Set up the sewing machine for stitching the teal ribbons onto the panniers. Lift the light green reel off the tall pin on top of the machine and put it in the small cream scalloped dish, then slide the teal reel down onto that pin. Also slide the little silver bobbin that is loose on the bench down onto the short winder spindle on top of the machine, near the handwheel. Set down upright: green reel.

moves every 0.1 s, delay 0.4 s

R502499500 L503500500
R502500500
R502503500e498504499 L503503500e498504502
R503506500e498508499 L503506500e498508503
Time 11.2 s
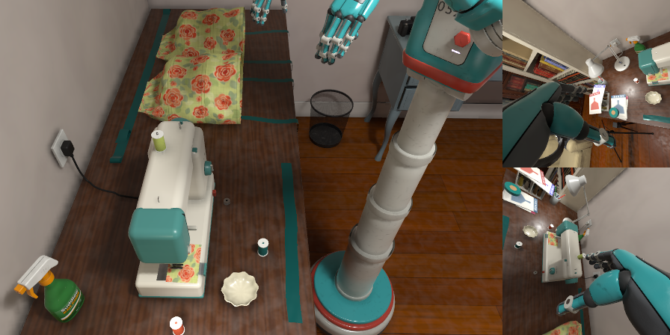C548 R512602453500600500428500430063t510492581i514569582m503570583r492570580l481569568e554529487 L530572370500600500571500570064t510508581i514431582m503430583r492430580l481431568e589563373

R503509500e498511499 L503510501e498512503
R502512501e498514498 L503513500e498515503
R502516501e498517498 L503516500e498518503
R502519500e498520498 L503519500e498520503
R502521500e497523499 L503522500e498523503
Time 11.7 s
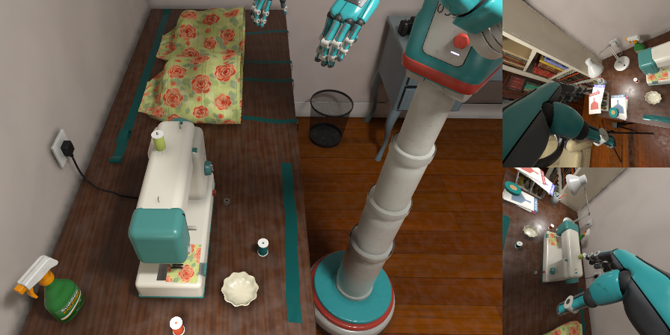C548 R512604453500600500428500430063t510492581i514569582m503570583r492570580l481569568e554530487 L530573370500600500571500570064t510508581i514431582m503430583r492430580l481431568e589565373

R502524500e496525500 L502525500e498526502
R502527500e494526500 L502527501e498528502
R502524500e495524499 L503524501e498525502
R502520500e498521499 L503521500e498521502
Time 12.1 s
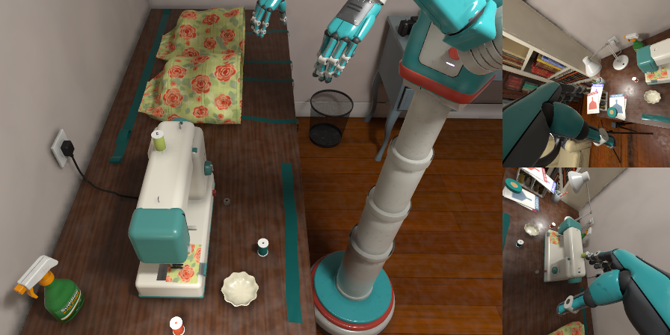C548 R512611453500600500428500430063t510492581i514569582m503570583r492570580l481569568e554537487 L530580370500600500571500570064t510508581i514431582m503430583r492430580l481431568e589573374

R503520500e498522499 L503521500e499521501
R503521500e498523499 L503521500e498522502
R502521500e498523499 L503521500e498522502
R502521501e498523499 L503521500e498522502
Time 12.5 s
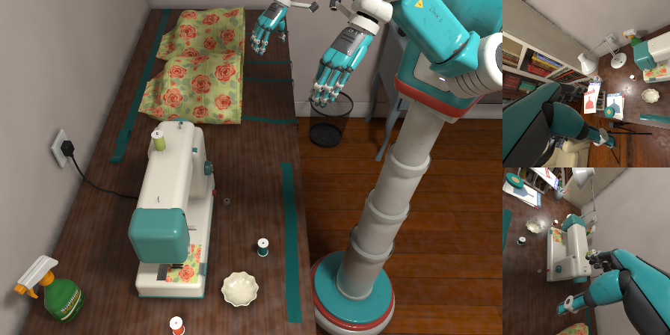C548 R512622453500600500428500430063t510492581i514569582m503570583r492570580l481569568e553548487 L530591370500600500571500570064t510508581i514431582m503430583r492430580l481431568e588584374

R502522501e497523499 L502522500e498522502
R502521500e497522498 L502521500e498522502
R502519500e498521498 L503520500e498521502
R502518500e499520498 L503519500e498520501
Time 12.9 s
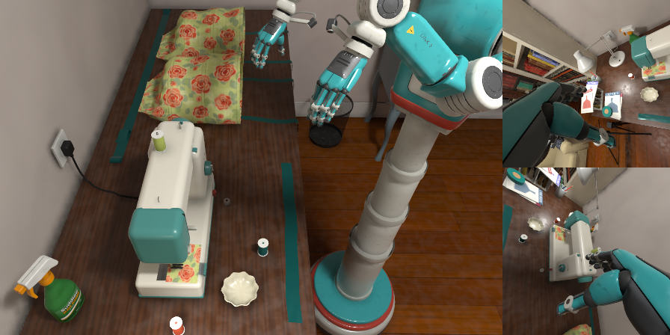C548 R512631452500600500428500430063t510492581i514569582m503570583r492570580l481569568e553557487 L530600370500600500571500570064t510508581i514431582m503430583r492430580l481431568e588594374

R502520500e498522499 L503521500e498521501
R502521500e498522499 L502521500e498522501
R502522500e497523499 L502522501e498523501
R502521500e497522499 L502521501e498522501
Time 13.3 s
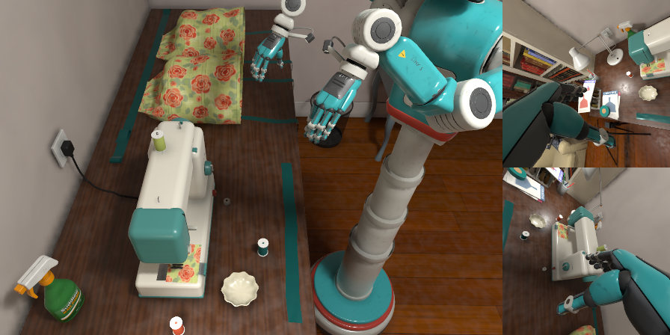C548 R512640453500600500428500430063t510492581i514569582m503570583r492570580l481569568e553566487 L530609370500600500571500570064t510508581i514431582m503430583r492430580l481431568e587604374

R502520500e498521499 L503521500e498521501
R502520501e498521499 L503520500e498521501
R502520501e498521498 L503520500e498521501
R502519500e498521498 L502520500e498521501
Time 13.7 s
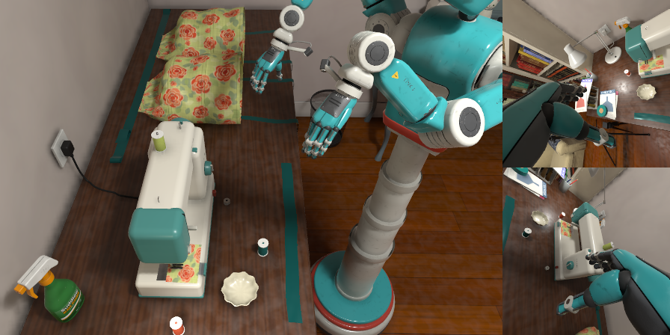C548 R512649452500600500428500430063t510492581i514569582m503570583r492570580l481569568e553575487 L530619370500600500571500570064t510508581i514431582m503430583r492430580l481431568e587613374

R502519500e498520498 L502519500e498520501
R502519500e498520498 L502519500e498520501
R502521500e497522499 L502521500e498522501
R502520500e498522498 L503521500e498522501
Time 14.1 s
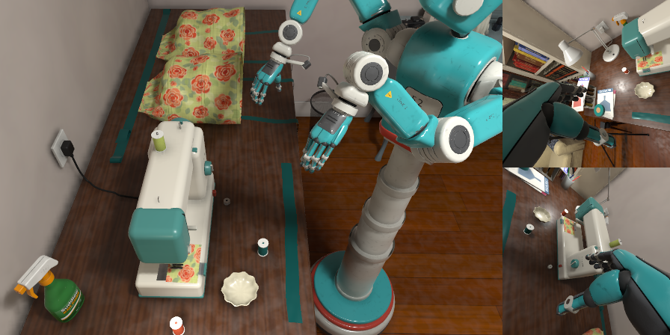C548 R512658453500600500428500430063t510492581i514569582m503570583r492570580l481569568e553584487 L530628370500600500571500570064t510508581i514431582m503430583r492430580l481431568e587623374

R502520500e498522498 L503521501e498522501
R502521501e498522498 L502521500e498522501
R502522501e497523498 L502522500e498522501
R502521500e498522498 L502521500e498522501
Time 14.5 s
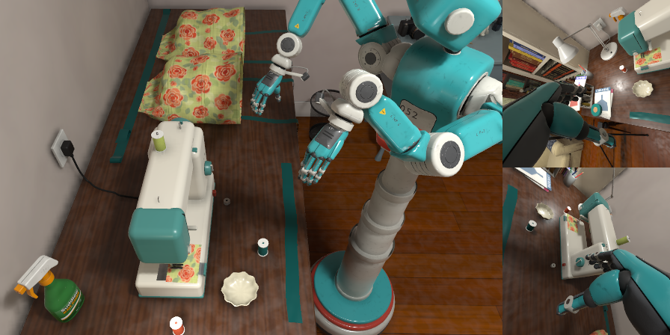C548 R512667453500600500428500430063t510492581i514569582m503570583r492570580l481569568e553593487 L530636370500600500571500570064t510508581i514431582m503430583r492430580l481431568e586632374

R502520500e498521497 L503520500e498522501
R502520500e498522498 L503521500e498523501
R502521500e497522498 L502522500e498523501
R502521500e497522498 L502521500e498522501
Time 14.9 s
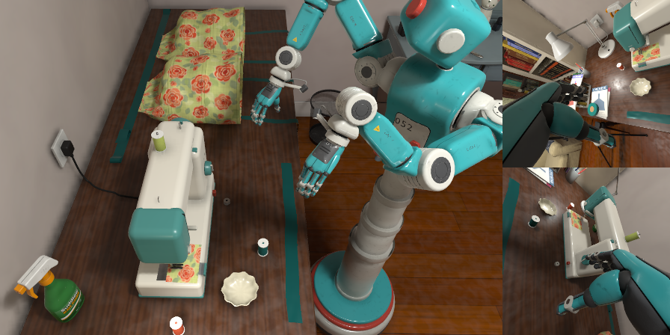C548 R512676453500600500428500430063t510492581i514569582m503570583r492570580l481569568e553602487 L530646370500600500571500570064t510508581i514431582m503430583r492430580l481431568e586642374

R502521500e497522498 L502521501e498522501
R502520500e498521498 L502520501e498522501
R502520501e498521498 L502520500e497522501
R502520501e498521498 L502520500e497522501
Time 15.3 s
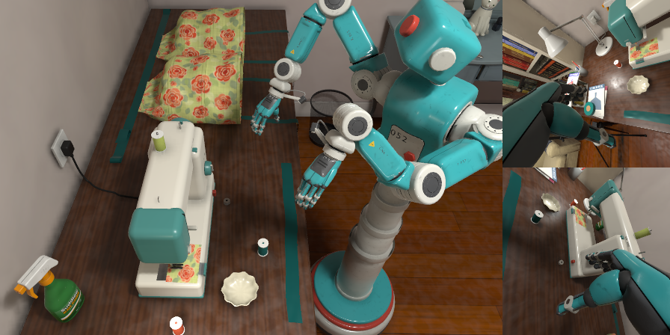C548 R512685453500600500428500430063t510492581i514569582m503570583r492570580l481569568e553611487 L530655370500600500571500570064t510508581i514431582m503430583r492430580l481431568e585652374

R501518500e499520497 L503518500e497521501
R501515500e501517495 L503515500e497518501
R502512500e501514495 L502512500e497514501
R502508500e499510497 L502509500e498510501
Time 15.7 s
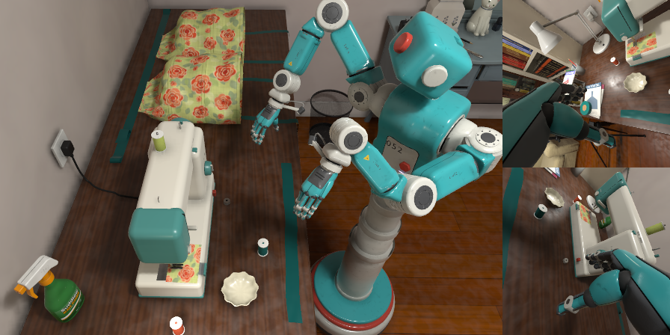C548 R512694453500600500428500430063t510492581i514569582m503570583r492570580l481569568e553620487 L530663370500600500571500570064t510508581i514431582m503430583r492430580l481431568e584661374

R502505500e497506499 L502505500e498506502
hold
L502501501
hold
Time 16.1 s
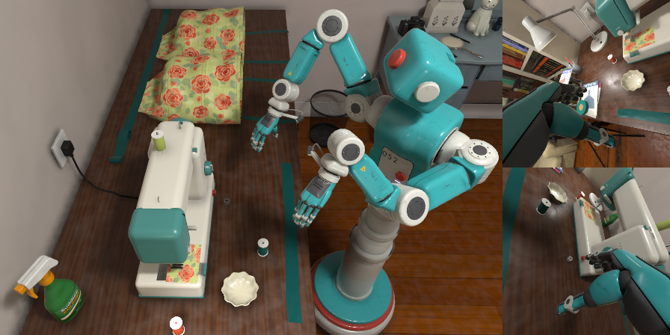C548 R512701453500600500428500430063t510492581i514569582m503570583r492570580l481569568e554627486 L530670370500600500571500570064t510508581i514431582m503430583r492430580l481431568e583669374

hold
hold
Rm500499500
Ri499500500m500490500r500495501l500499501
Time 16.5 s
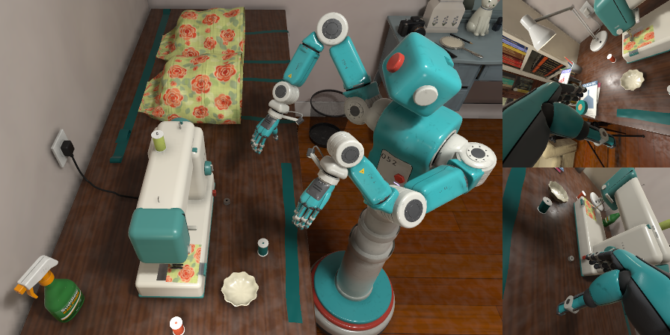C548 R512702453500600500428500430063t510492581i514569582m503570583r492570580l481569568e554628486 L530672370500600500571500570064t510508581i514431582m503430583r492430580l481431568e583671374

Ri497500500m500473492r500475497l501487504
Ri497500500m501464477r501459480l504466499
Ri497500500m502471469r502465467l505459481
Rm501486475r501482470l503473469
Rr501496482l501490475
Rm500499496r500500493
Rl501500496
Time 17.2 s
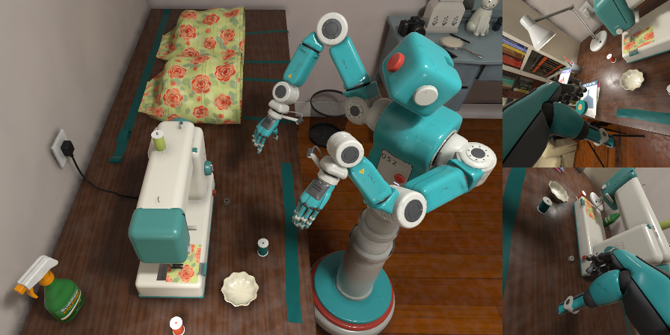C548 R512702452500600500428500430054t510492581i512569582m503543574r492544576l483553572e554628486 L530672370500600500571500570064t510508581i514431582m503430583r492430580l481431568e583671374

R499498500499501501500l500501498
R486492495496506504500r500500499l500501498
R465480488490514509500
R445463481482524513500
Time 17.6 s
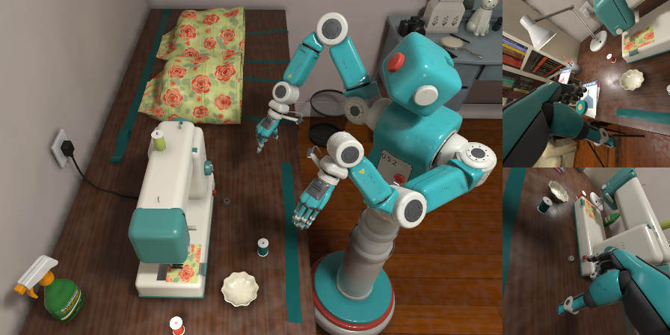C548 R512702452500600500428500430047t510492581i510569582m504529550r493526545l486525542e554628486 L530672370500600500571500570064t510508581i514431582m503430583r492430580l481431568e583671374

R434446479472533514500e485518506
R434433482463539510500e483522509
R444428491457539503500e483524508
R459432500455534497500e485523507
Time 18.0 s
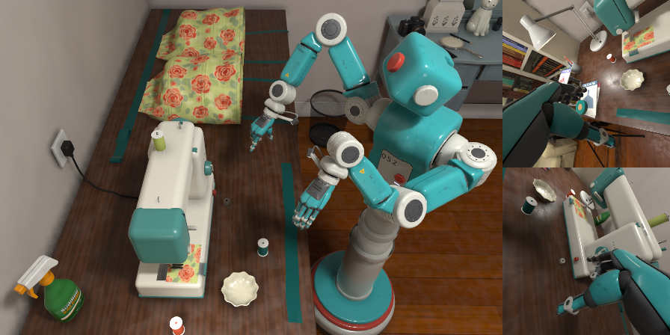C548 R504699450494600493422491438047t510492581i510569582m504528549r493526544l486526539e553630486 L530672370500600500571500570064t510508581i514431582m503430583r492430580l481431568e583671374

R474445506458526493500e488520505
R486463508468517493500e491515503
R495481505482508495500e493509500
R500492502493503498500
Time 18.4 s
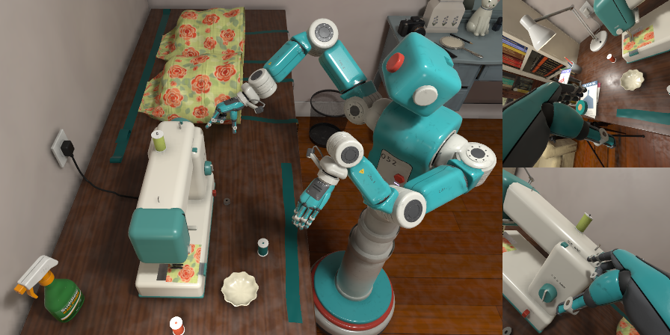C548 R477673442469585457407464496047t510492581i510569582m504528549r493526544l486526539e547637489 L530672370500600500571500570064t510508581i514431582m503430583r492430580l481431568e583671374

hold
hold
hold
hold
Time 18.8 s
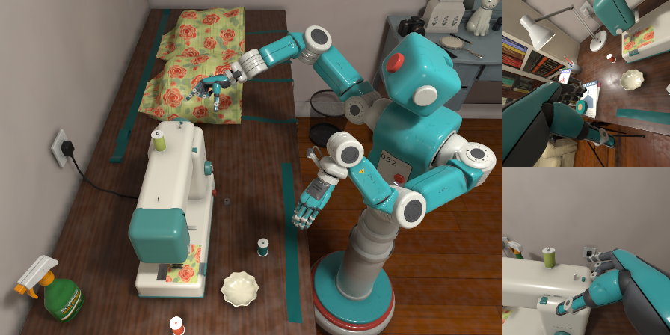C548 R468656443461563432408481535047t510492581i510569582m504528549r493526544l486526539e544643491 L530672370500600500571500570064t510508581i514431582m503430583r492430580l481431568e583671374

hold
R504500500
R505499500
hold
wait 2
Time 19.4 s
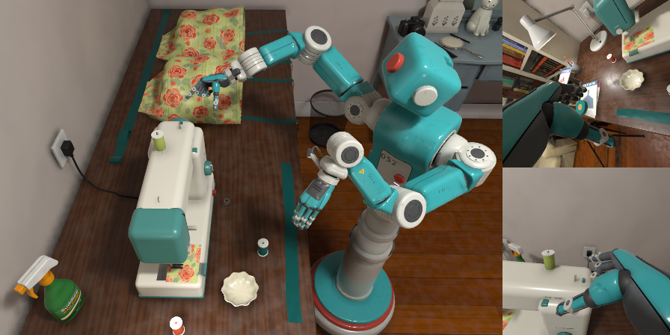C548 R468655443461562432409482536047t510492581i510569582m504528549r493526544l486526539e544643491 L530672370500600500571500570064t510508581i514431582m503430583r492430580l481431568e583671374

R502500501
R500499506500501501500
R497498514500503503500e497508503
R493497522499506504500e497514506
R489498530499508504500e496519507
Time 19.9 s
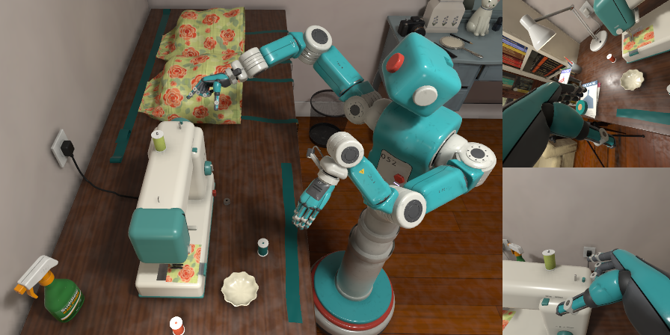C548 R469655443461562432409482536047t510492581i510569582m504528549r493526544l486526539e544642491 L530672370500600500571500570064t510508581i514431582m503430583r492430580l481431568e583671374

R486501536500509504500e494523506
R485506538500510503500e492528505
R484512536501511502500e489530501
R483517529502510501500e486531496
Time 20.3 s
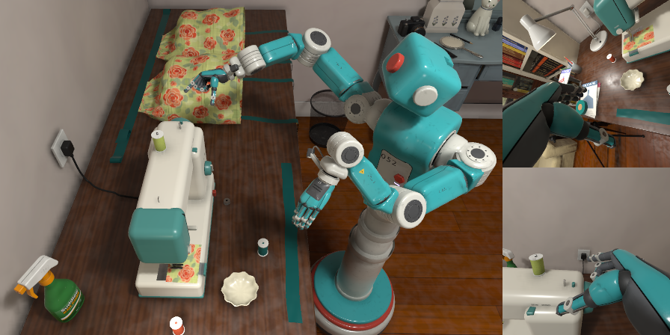C548 R466654450455560434412479542047t510492581i510569582m504528549r493526544l486526539e544645493 L530672370500600500571500570064t510508581i514431582m503430583r492430580l481431568e583671374

R482520521503508499500e482530490
R482520510505506498500
R483517498507505497500e477523477
R485512488508503496500e477516471 Le499498501
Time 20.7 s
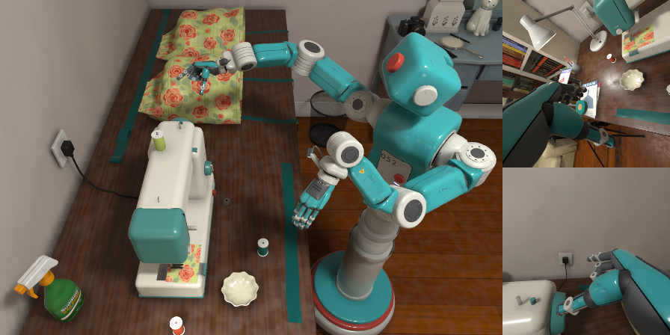C548 R457658466443558442419475554047t510492581i510569582m504528549r493526543l486526539e542656495 L530672370500600500571500570064t510508581i514431582m503430583r492430580l481431568e583671374

R487506472505501496500e477508466
R490499450499500495500e477501459
R496493435493500494500e480494456
R502483433492500496500
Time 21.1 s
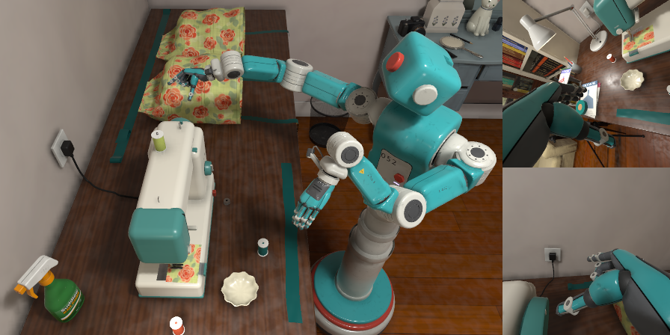C548 R449666469441564451423474558047t510492581i510569582m504528549r493526543l486526539e534666489 L530672370500600500571500570064t510508581i514431582m503430583r492430580l481431568e583671374

R507477442493501498500
R510476453494501500500
R510479466496501501500e498486475
R509484478498501501500
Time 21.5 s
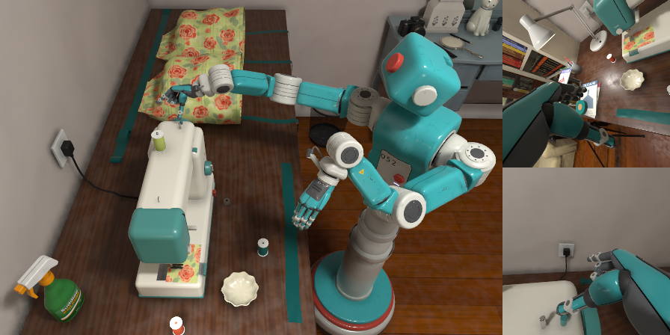C548 R445666447446568450421482559047t510492581i510569582m504528549r493526543l486526539e526667474 L530672370500600500571500570064t510508581i514431582m503430583r492430580l481431568e583671374

R506491489499501501500
R504497496
hold
hold
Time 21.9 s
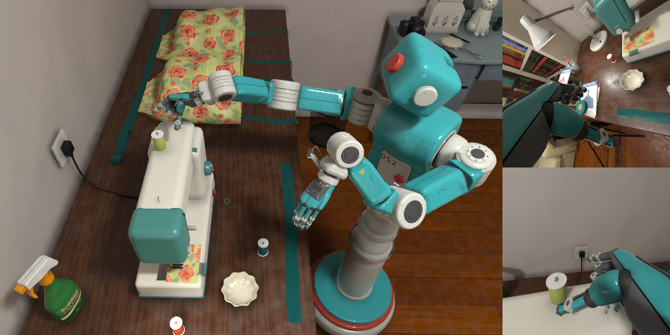C548 R447657428446564446422486561047t510492581i510569582m504528549r493526543l486526539e523662461 L530672370500600500571500570064t510508581i514431582m503430583r492430580l481431568e583671374

R499506497t500512501i500491501
R496512492i500488501
R494515490t500506500i500494500
R495514492t500504500i500496500
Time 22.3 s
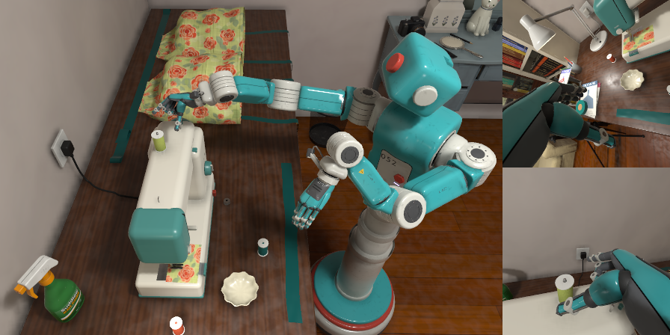C548 R448655426445564446423486562047t510492581i510569582m504528549r493526543l486526539e523661459 L530672370500600500571500570064t510508581i514431582m503430583r492430580l481431568e583671374

R496513493i500495500
R498511495t500503500
R500507497t500503500i500496500
Rt500503500
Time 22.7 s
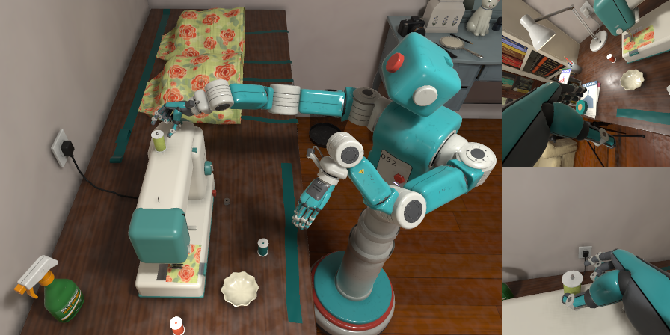C548 R445660423445564446423486562032t510502582i510559583m504528549r493526544l486526539e523661455 L530672370500600500571500570064t510508581i514431582m503430583r492430580l481431568e583671374

Rt500503500i500495500
Rt500509499i501489499m500500498r500500498l500500499
Rt501514498i502485497l501500498
Rt501515497i502485496m500500498r500500498
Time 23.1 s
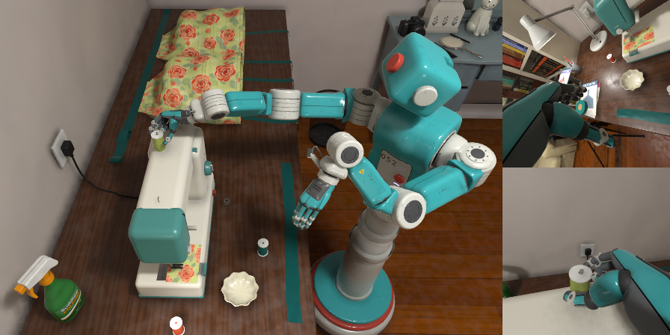C548 R442664421445564446423486562025t510506582i510554583m504528549r493526543l486526539e523662451 L530672370500600500571500570064t510508581i514431582m503430583r492430580l481431568e583671374

Rt501512498i501488497m500500498r500500498l501500498
Rm500500498
R505499501t500509499i500491498m500500498r500500498l500500498
Rt500504499i500494499m500500498
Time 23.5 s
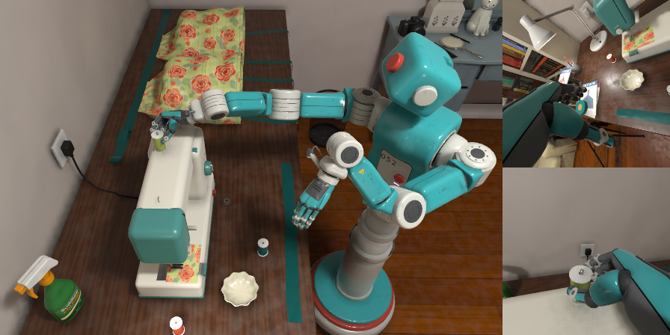C548 R442664421445564446423486562015t510512582i511547582m504529547r493526542l486526538e523662451 L530672370500600500571500570064t510508581i514431582m503430583r492430580l481431568e583671374

Rr500501499
Rl500501500
hold
hold
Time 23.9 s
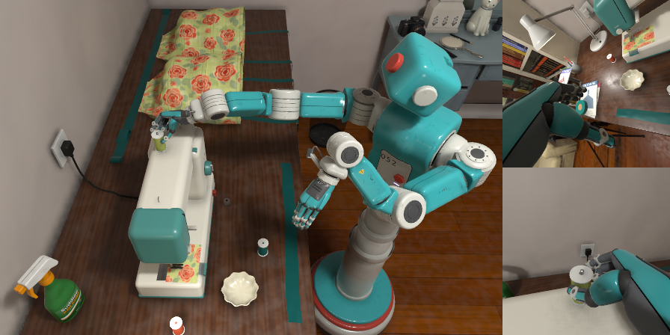C548 R443664421445564446423486562015t510513582i510547582m504529545r493526540l486526536e523662451 L530672370500600500571500570064t510508581i514431582m503430583r492430580l481431568e583671374

R505499501
R506499501
hold
Rt500506499i501492498
Rt500507499i502491498
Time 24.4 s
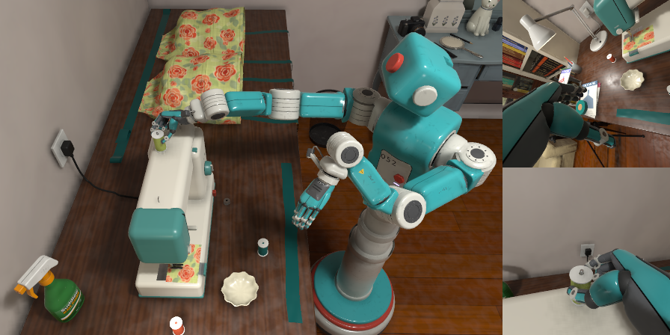C548 R443664421445564446423486562016t510512582i510547583m504529544r493527539l486527536e523662451 L530672370500600500571500570064t510508581i514431582m503430583r492430580l481431568e583671374

Rt500508499i502489498m500501499r500501499l500500499
R505495501t500510498i502487496
R505486501t500512498i501485496m500500498r500500498
R505478500m500500499r500500499l500500499
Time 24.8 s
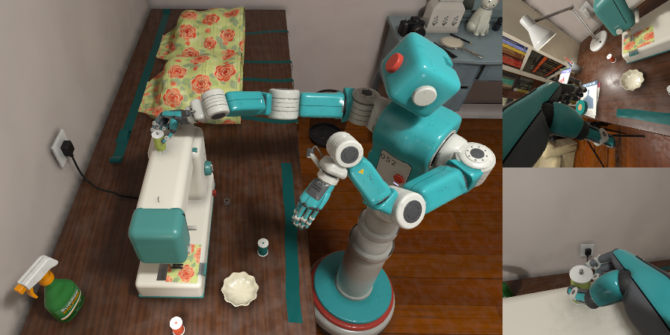C548 R443664421445564446423486562015t510513582i510548583m504529544r493527539l486527536e523662452 L530672370500600500571500570064t510508581i514431582m503430583r492430580l481431568e583671374

R506474500t501513497m500500499
R507479501r500501499e512472473
R507490501t502511498i502489497e509483482
Rt501506499i501493498
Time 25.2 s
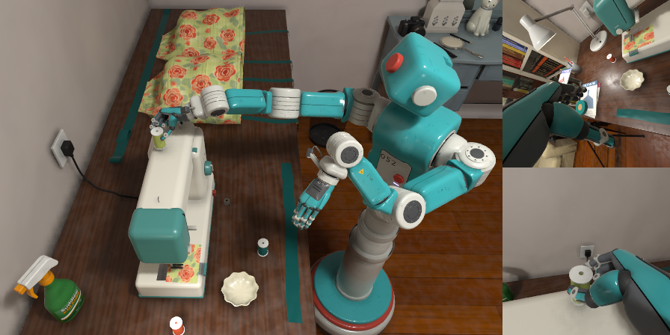C548 R443661421445564446423486562015t510513582i510547583m504529542r494528538l486527535e523660450 L530672370500600500571500570064t510508581i514431582m503430583r492430580l481431568e583671374

Rt502504500i501495499m500500501r500500501
Rr500499502l501500501
R506500502m500500502
Rt501506499
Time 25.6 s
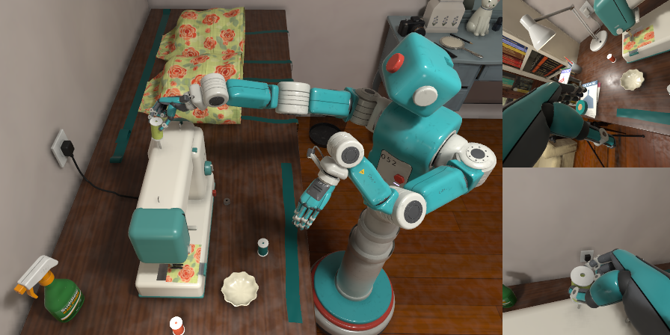C548 R443654421445564446422486562014t509513582i510546583m504529542r494529537l485527534e527650442 L530672370500600500571500570064t510508581i514431582m503430583r492430580l481431568e583671374

hold
hold
R506495501499500503500e494509511
R507489501499500505500e493515518
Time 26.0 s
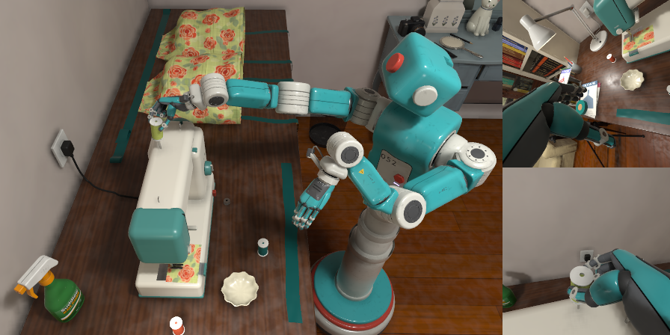C548 R443654421445564446423486562016t510512582i510546582m504529543r494528539l486527535e527650442 L530672370500600500571500570064t510508581i514431582m503430583r492430580l481431568e583671374

R508488502499500506500e494512516
R509485503498500506500
R519488500
R530491498500499501500
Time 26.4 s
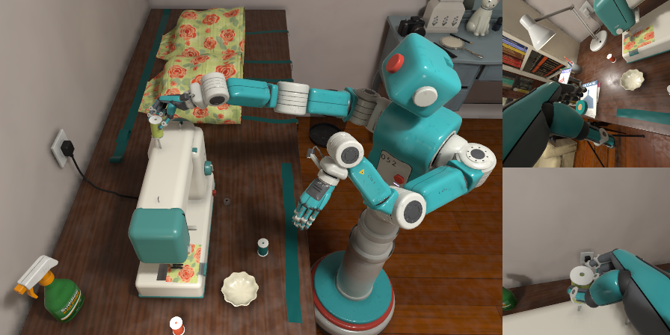C548 R443652421444562445423484562015t510513582i510547583m504529544r494528539l486527535e527651444 L530672370500600500571500570064t510508581i514431582m503430583r492430580l481431568e583671374

R538498490501496498500
R542504479502493496500t501506499i501493499
R543511470502490494500t501508498i501491498
R541516466502489493500t501510498i501490497m500500499r500500499
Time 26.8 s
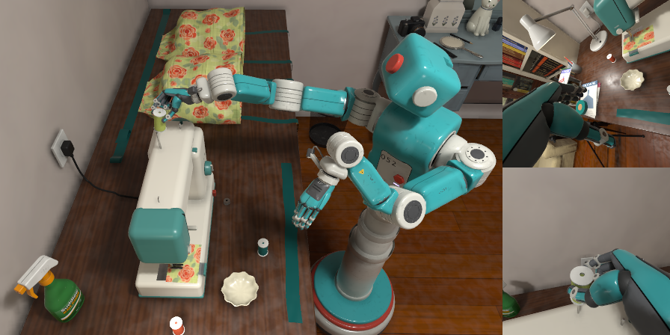C548 R448647421440558444424481562015t510513582i510547583m504529544r494528539l486527535e524656452 L530672370500600500571500570064t510508581i514431582m503430583r492430580l481431568e583671374

R537523466502489494500t501511498i501489497m500500498l500500499
R531529466501490496500t501513497i501488496
R525535467501491498500r500501499
R521538467501492499500t501509498i501492498
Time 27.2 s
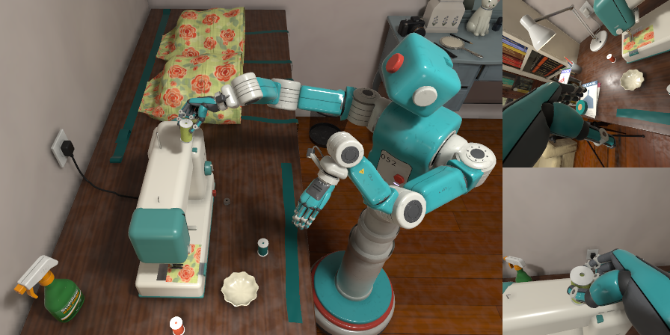C548 R464650412450563440417485553015t510513582i511546583m504529544r494528539l486527535e523661460 L530672370500600500571500570064t510508581i514431582m503430583r492430580l481431568e583671374

R518540468500492499500t501504499i501496499e500515490
R516542469500492499500m500500501r500500501l500500501
R515543470501492499500r500499501
R514543469501492499500t500505499m500500502
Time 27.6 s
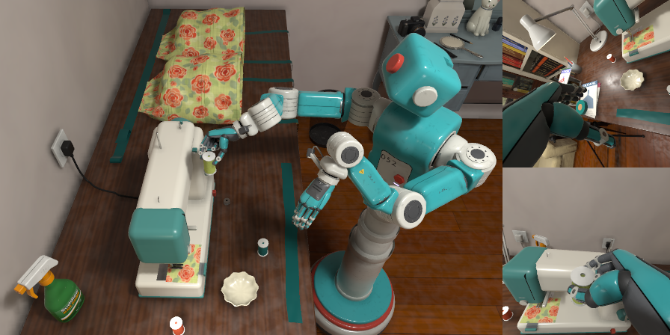C548 R476664398462566436410488541014t510513582i510545582m504529542r494528538l486527534e523667458 L530672370500600500571500570064t510508581i514431582m503430583r492430580l481431568e583671374

R514542469500492498500
R515542469500491498500
R514542470500491499500
R514542470501492499500e509516476
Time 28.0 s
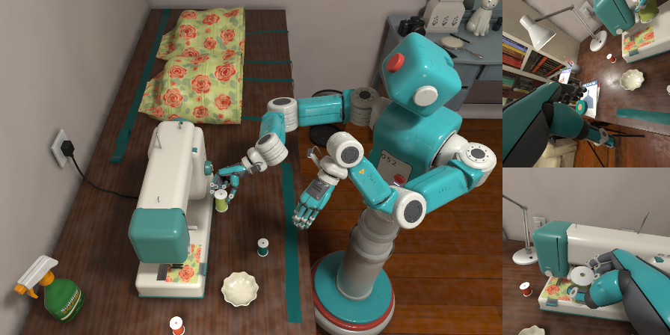C548 R483682385471567432405489530015t510512582i510546582m504529543r494528538l486527535e523674454 L530672370500600500571500570064t510508581i514431582m503430583r492430580l481431568e583671374

R514542470501492499500e511514473
R514542470500492499500
R512542476500493499500
R509541484500495500500
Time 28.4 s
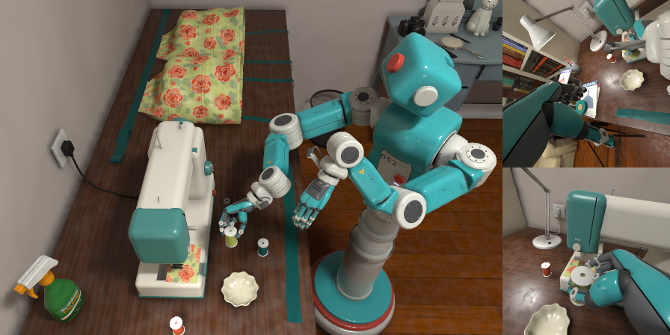C548 R488700371481568429402492518015t510513581i510546582m504529544r494528538l486527535e526682446 L530672370500600500571500570064t510508581i514431582m503430583r492430580l481431568e583671374

R506534492
R504524498500499500500
R502513501
R502505502
